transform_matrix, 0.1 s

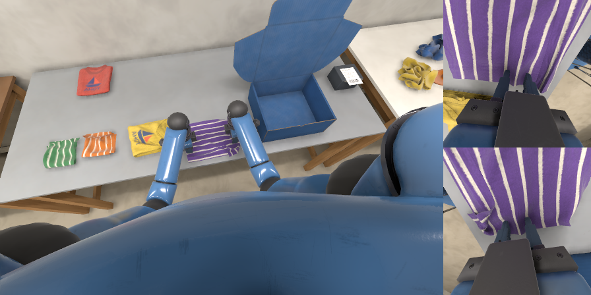R 463 -150 813, 0 0 -100, 100 1 0, 34. L 454 72 813, 0 0 -100, -100 -5 0, 31. Base. Camera 86 -12 1594, 39 -8 -92, -20 -98 0
right matrix: -0.008 1.000 0.001 0.463 1.000 0.008 -0.003 -0.150 -0.003 0.001 -1.000 0.813; gripper: 0.034
left matrix: 0.046 -0.999 -0.002 0.454 -0.999 -0.046 -0.001 0.072 0.001 0.002 -1.000 0.813; gripper: 0.031
base: 0.000 0.000 0.000

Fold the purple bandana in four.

right matrix: -0.009 1.000 -0.008 0.463 1.000 0.009 -0.001 -0.150 -0.001 -0.008 -1.000 0.810; gripper: 0.031
left matrix: 0.046 -0.999 -0.007 0.454 -0.999 -0.046 -0.005 0.072 0.005 0.007 -1.000 0.811; gripper: 0.030
